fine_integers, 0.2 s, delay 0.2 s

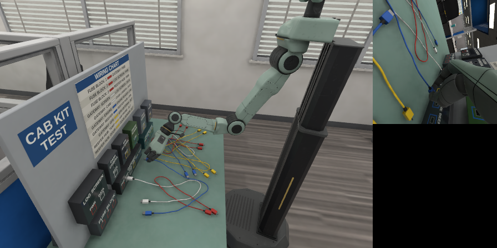R 634 367 62, 55 15 -82, -26 96 0, 0, tips 19 43 148, 21 71 151, 8 54 75, -14 51 68. Base. Camera 146 1074 816, 31 -79 -53, -92 -39 4
63372,36655,6159,-3360,25144,1061,19,1893,4346,14816,2119,7126,15052,799,5425,7543,-1361,5145,6760,0,0,0

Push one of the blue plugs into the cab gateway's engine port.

65491,37278,5228,-3310,25121,1018,0,2506,8009,13119,2908,3330,13153,796,5431,7565,-1363,5141,6768,8,0,-5
